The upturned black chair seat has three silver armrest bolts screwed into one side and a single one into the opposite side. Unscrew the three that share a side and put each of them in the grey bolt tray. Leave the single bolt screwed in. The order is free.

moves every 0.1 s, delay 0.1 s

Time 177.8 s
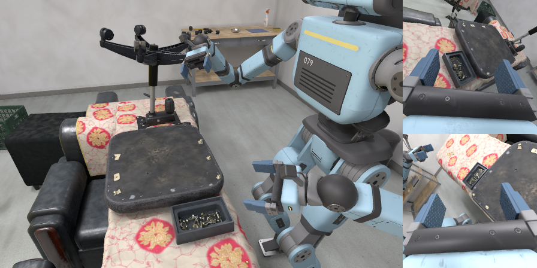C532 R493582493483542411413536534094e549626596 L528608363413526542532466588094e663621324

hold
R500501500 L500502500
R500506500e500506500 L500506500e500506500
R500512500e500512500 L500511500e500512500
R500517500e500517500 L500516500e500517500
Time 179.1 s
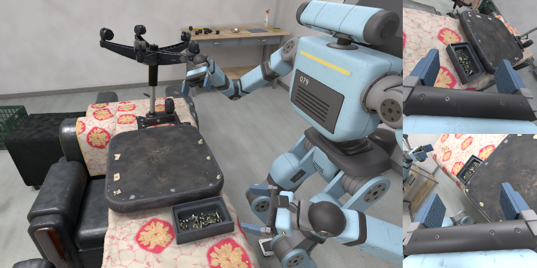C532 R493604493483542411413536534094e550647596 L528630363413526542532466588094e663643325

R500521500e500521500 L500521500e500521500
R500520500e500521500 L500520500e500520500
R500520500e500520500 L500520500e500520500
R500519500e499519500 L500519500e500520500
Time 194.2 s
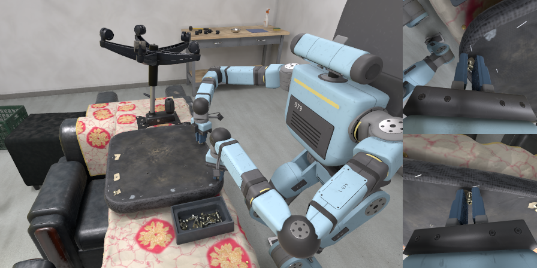C532 R500668501500600500577500436011e522619598 L516669438500600500401500513012e560641350

R500498500500467500500 L500497500500467500500
R500498500
hold
R500498500500500500500 L500498500500500501500
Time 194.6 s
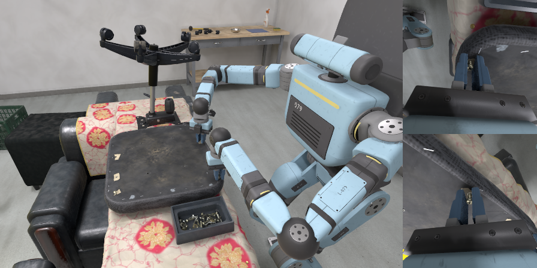C532 R500668501500600500592500460011e522619598 L516669438501600500401501484012e560644351

hold
L500498500500500500500
R500498500500501500510 L500498500500500500510
R500499500500504500500 L500498500500504500500
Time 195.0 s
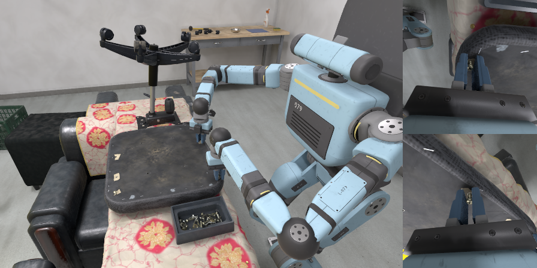C532 R500668501500600500592500460013e521619598 L516669438500600500401500484012e560644351

R500500500500511500500 L500499500500511500500
R501501500500529500500 L500500500500529500500
R500501500500548500500 L500502500500548500500
R500501500500555500500e500501499 L500501500500556500500
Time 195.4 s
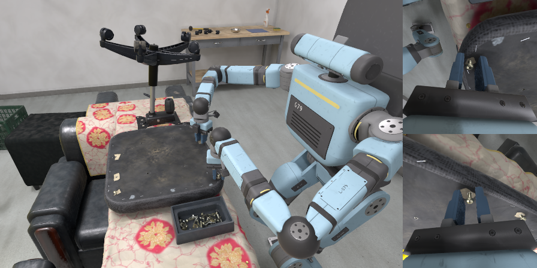C532 R500668501500600500566500425021e522620598 L516669438500600500404500528022e560640350

R500500500500557500500 L501500500500557500500
R500499500500557500500 L501500500500557500500
R500500500500557500500 L500500501500557500500
R500501501500557500500 L500500501500557500500
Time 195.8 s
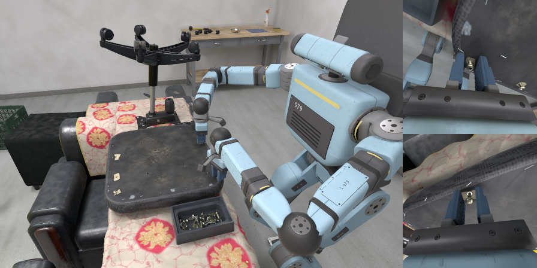C532 R500668501500600500483500401021e522622598 L516669439500600500461500592022e558635349

R500500500500557500500 L500500500500557500500
R500500500500556500500 L500499500500556500500
R501500500500557500500 L500499500500557500500
R500500500500557500500e501504501 L500500499500557499500
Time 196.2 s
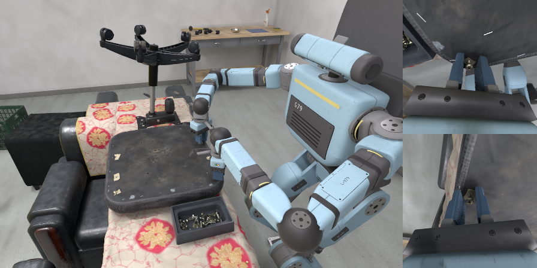C532 R500668501500600500413500451021e523625598 L516669439500600500547500588022e557629348

R500500500500557500500 L500500499500557499500
R500500500500557500500 L500500500501557500500
R500500500500557500500 L500500500500557500500
R500500500500557500500 L500500500500557500500
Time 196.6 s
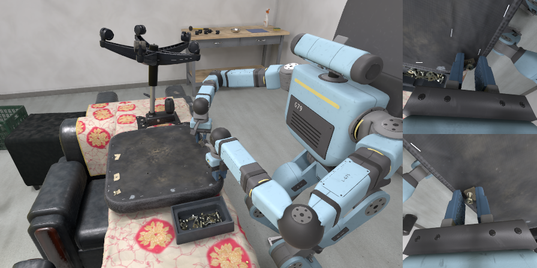C532 R500668501500600500407500536021e523627598 L516669438500600500598500520022e557625347

R500500500500557500500e501504500 L500500500500557500500
R500500499500557500500 L500500500500557500500
R500500499500556500500 L500499500500557500500
R500500500500556500500 L500500500500556500500
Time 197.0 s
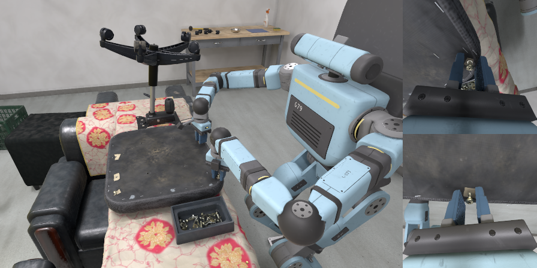C532 R500668501500600500469500595021e524630598 L516669439500600500577500436022e556622347

R500500501500557500500 L500500500500556499500
R500500500500557500500 L500500500500557499500
R500500500500557500500e501505499 L500500500500557500500
R500500500500557500500 L500500500500557500500
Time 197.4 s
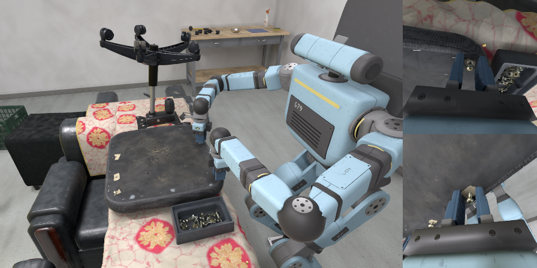C532 R500668501500600500554500584021e524633597 L516669439500600500500500400022e556619347

R500500500500557500500 L500499500500557500500
R500500500500557499500 L500500500500557500500
R500500500500553499479 L500500500500553500478
R500500500501532500500 L500500500500533500500
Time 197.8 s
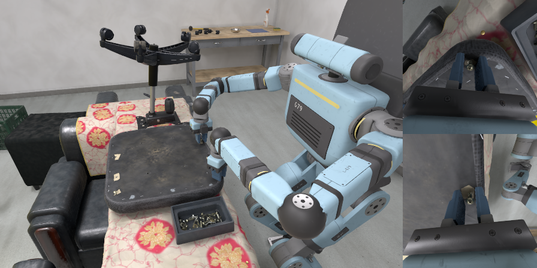C532 R500668501500600500599500514021e525637596 L516669439500600500424500435022e555616347

R500501500501511500500
R500500500500502500500
R500500500500496500500 L500500500500496500500
R500500500500474500500 L500500500500475500500
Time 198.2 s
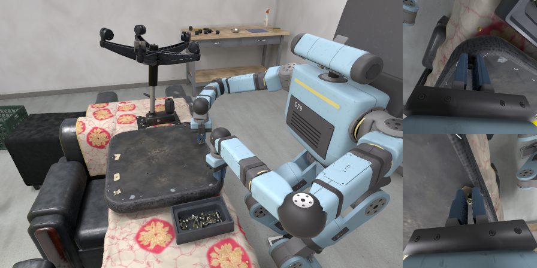C532 R500668501500600500600500507012e525638596 L516669439500600500420500441011e555616347

R500500500500452500500 L500500500500453500500
R500500500500444500500e497488502 L500500500500444500500
R500500500500443500500 L500500500500442500500e500504501
R500500500500443500500 L500500500500442500500
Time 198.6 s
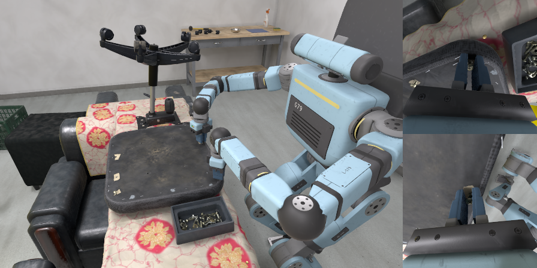C532 R500668501500600500564500577012e524633597 L516669439500600500487500401011e556618347

R500500500500442500500 L500500500500443500500
R500500500500442500500 L500500500500443500500
R500500500500443500500 L500500500500442500500
R500500500500442500500 L500500500500442500500
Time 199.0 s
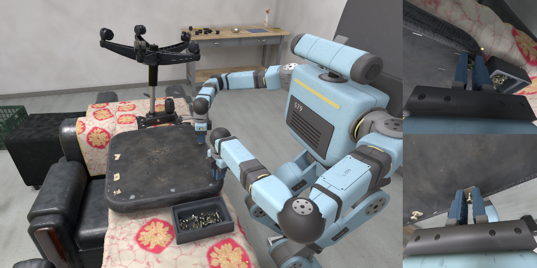C532 R500668501500600500480500598012e524631598 L516669438500600500570500428011e556621347

R500500500500442500500 L500500500500442500500
R500500500500443500500 L500500500500442500500
R500500500500443500500e498490501 L500500500500443500500
R500500500500442500500 L500500500500442500500
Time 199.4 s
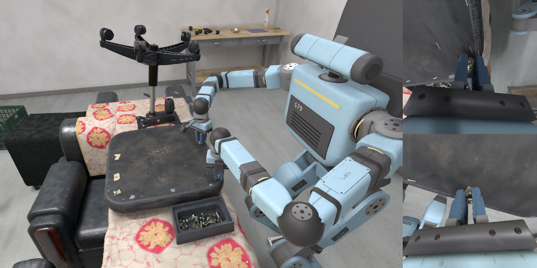C532 R500668501500600500411500546012e523627598 L516669438500600500600500509011e557625347

R500500500500442500500 L500500500500442500500
R500500500500442500500 L500500500500442500500e501506501
R500500500500442500500 L500500500500442500500
R500500500500442500500 L500500500500443500500
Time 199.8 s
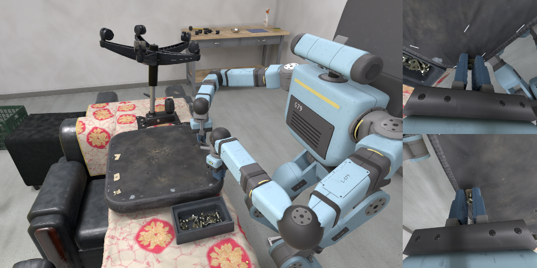C532 R500668501500600500409500459012e522624598 L516669438500600500554500584011e557628347

R500500500500442500500 L500500500500443500500
R500500500500443500500 L500500500500442500500
R500500500500443500500 L500499500499442500500
R500499500500442500500e499491502 L500499500499443500500
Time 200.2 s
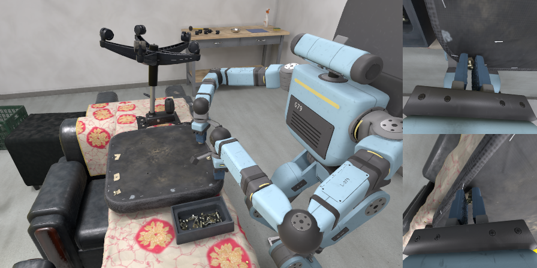C532 R500668501500600500475500403012e522623598 L516669439500600500469500595011e558633348

R500499500500442500500 L500499500500442500500
R500499500500443500500 L500498500500442501500
R500499500500443500500 L500498500500443500500
R500498500500442500500 L500498500500443500500
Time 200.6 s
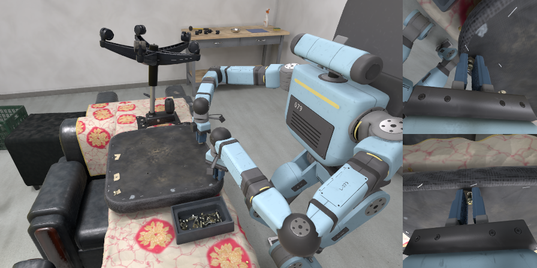C532 R500668501500600500560500420012e522620598 L516669438500600500406500535011e559639350

R500498500500446500500 L500498500500446500500
R500498500500467500500 L500498500500467500500
R500498500500489500500 L500498500500489500500
hold
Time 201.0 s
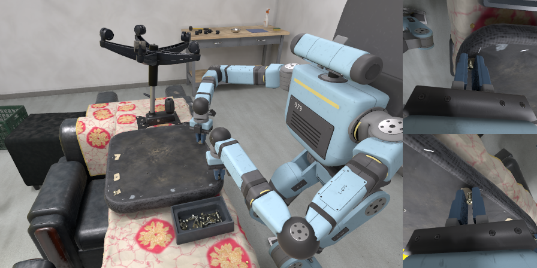C532 R500668501500600500592500461012e522619598 L516669438501600500401501484011e560643351

hold
R500499500500504500510 L500499500500504501510
R500500500500512500500 L500500500500512501500
R500500500500530500500 L500500500500530500500
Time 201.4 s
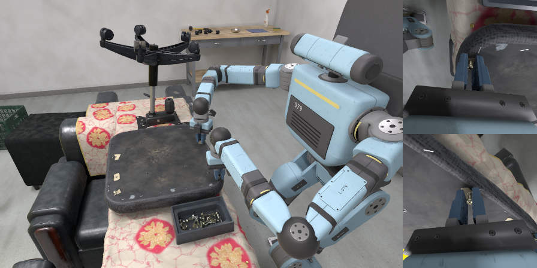C532 R500667501500600500588500453022e522619598 L516669439500600500400500492021e560642350

R500501500500548500500e500501500 L500501500500548499500
R500501500500555500500 L500500500500555500500
R500500500500557500500 L500500500500557500500
R500500500500557500500 L500500500500557500500
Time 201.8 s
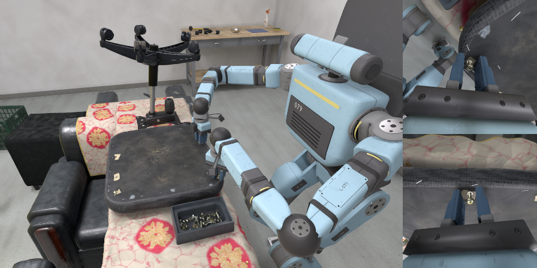C532 R500668501500600500527500404022e522621598 L516669438500600500425500566021e559636349

R500500500500557500500 L501500500500557500500
R500500500500557500500 L500500500500557500500
R500500500500557500500 L500500500500557500500
R500500500500557500500e501503501 L500499500500557500500
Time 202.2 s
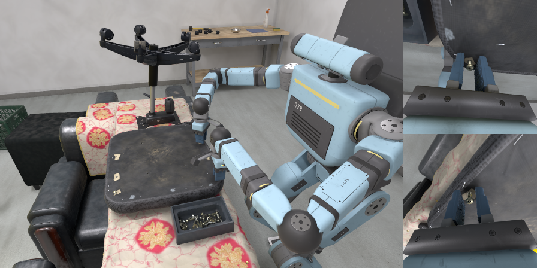C532 R500668501500600500443500418022e522623598 L516669439500600500504500600021e558631348

R500500500500557500500 L500500500500557500500
R500500500500557500500 L500500500500557500500
R500500500500557500500 L500500500500557500500
R500500500500556500500 L500500500500557499500
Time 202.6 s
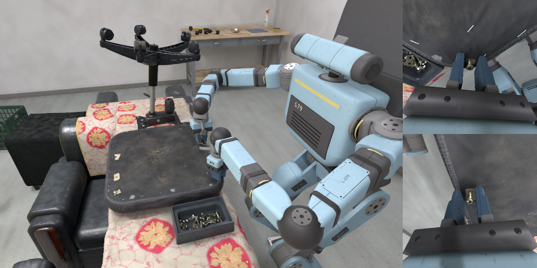C532 R500668501500600500400500493022e523626598 L516669439500600500580500560021e557627347

R501500500500557500500 L500500500500557499500
R500500500500557500500e500503498 L500499500500557500500
R500500499500557500500 L500500500500557500500
R500500499500557500500 L500500500500556500500
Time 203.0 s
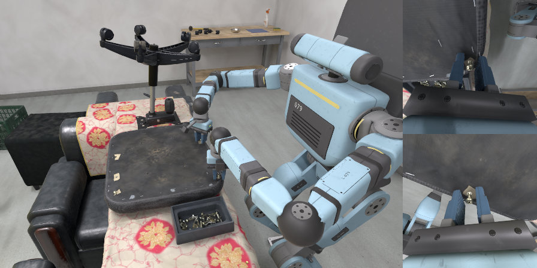C532 R500668501500600500431500573022e523628598 L516669439500600500597500475021e556623347

R500500500500556500500 L500500500501556500500
R500500501500557500500 L500500500500557500500
R501500500501557500500 L500500500500557500500
R500500500501557500500 L500499500500557500500
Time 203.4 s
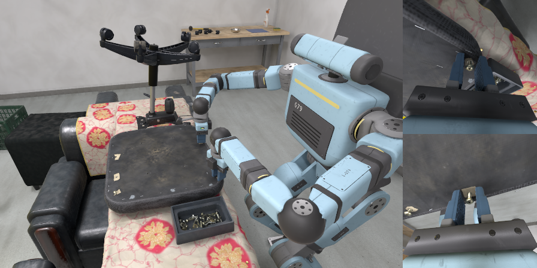C532 R500668501500600500513500599022e524632597 L516669439500600500543500410021e556620347

R499500500500557500500e501505499 L500500499500557500500
R500501500500557500500 L500500500500557500500
R500500500500557500500 L500500500500557500500
R500500500500557500500 L500500500500557500500
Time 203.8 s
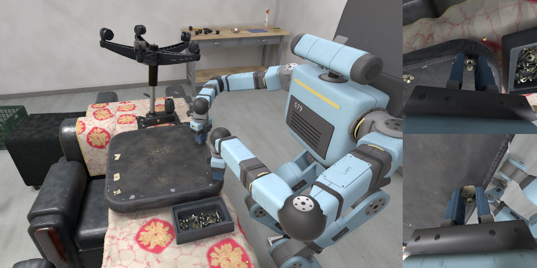C532 R500668501500600500585500553022e524635597 L516669438500600500457500410021e556617346

R500500500500553500478 L500500500499553500479
R500500500500532500500 L500500500499533500500
R500500500500510500500
hold
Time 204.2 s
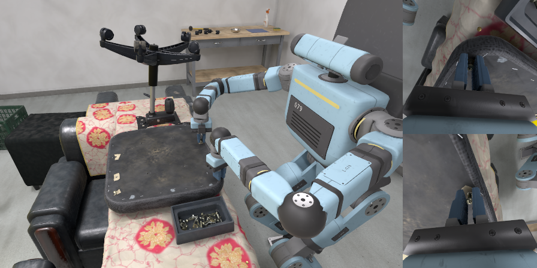C532 R500668501500600500600500505011e525638596 L516669438500600500418500442011e555616347

R500500500500496500500 L500500500500496500500
R500500500500475500500 L500500500500475500500
R500500500500453500500e498490502 L500500500500453500500e500502500
R500500500500444500500 L500500500500444500500
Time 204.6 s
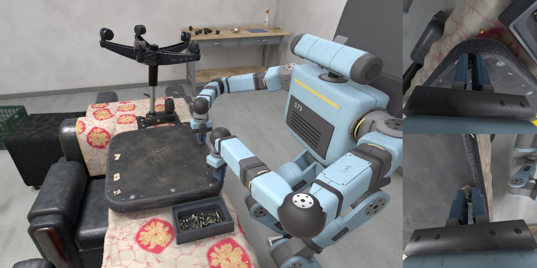C532 R500668501500600500591500541011e525635597 L516669438500600500445500416011e555616347

R500500500500442500500 L500500500500442500500
R500500500500442500500 L500500500501442500500
R500500500500443500500 L500500500501443500500
R500500500500443500500 L500500500500443500500
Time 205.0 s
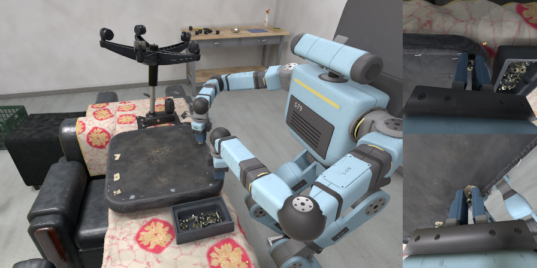C532 R500668501500600500525500597011e524632597 L516669438500600500531500405011e556619347

R500500500500442500500 L500500500500442500500
R500500500500442500500e498490502 L500500500500442500500
R500500500500442500500 L500500500500442500500
R500500500500442500500 L500500500500442500500
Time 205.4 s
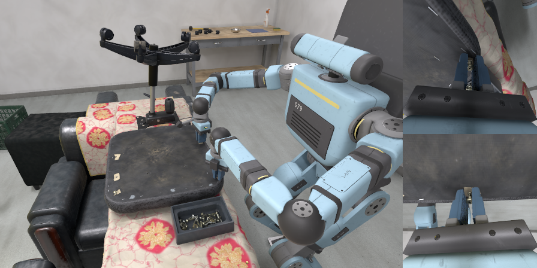C532 R500667501500600500439500579011e523628598 L516669439500600500594500466011e556623347

R500500500500443500500 L500500500500443500500
R500500500500443500500 L500500500500443500500
R500500500499442500500 L500500500500442500500e500504502
R500500500499442500500 L500500500500442500500
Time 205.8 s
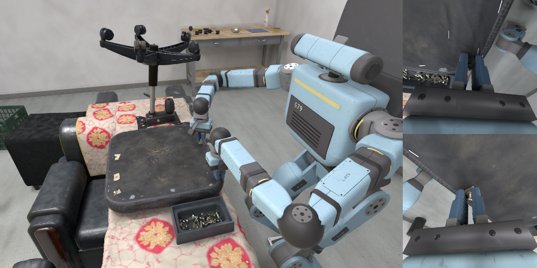C532 R500667501500600500400500502011e523626598 L516669439500600500586500552011e557626347

R500500500500442500500 L500500500500442500500
R500500500500443500500e498491500 L500500500500443500500
R500500500500443500500 L500500500499443500500
R500500500500442500500 L500499500500442500500
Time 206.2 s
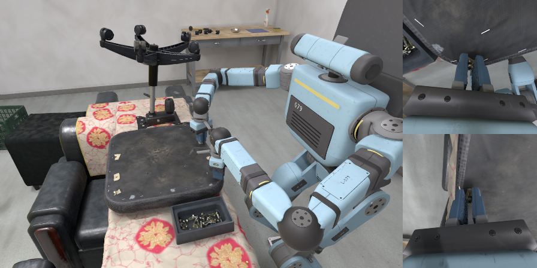C532 R500667501500600500435500424011e522623598 L516669439500600500513500599011e558630348

R500500500500442500500 L500499500500442500500
R500500500500443500500 L500499500500443500500
R500499500500443500500 L500498500500443500500
R500499500500442500500 L500498500500442500500
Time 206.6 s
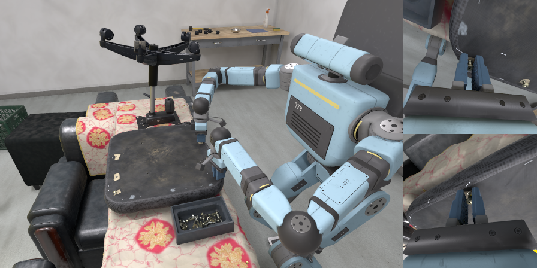C532 R500667501500600500519500402011e522621598 L516669438500600500431500572011e559635349

R500499500500442500500e499492501 L500498500500442500500
R500498500500442500500 L500498500500442500500
R500498500500446500500 L500497500500446500500
R500498500500467500500 L500497500500467500500
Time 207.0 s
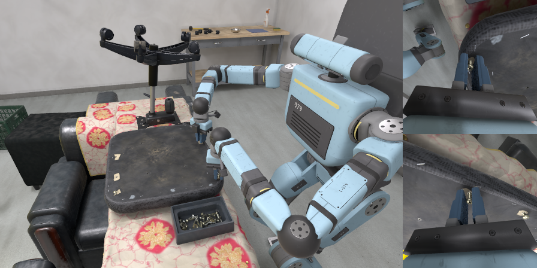C532 R500667501501600500588500452011e521619598 L516669438500600500400500493011e560641350

hold
hold
hold
R500499500499504500510 L500499501500504500510
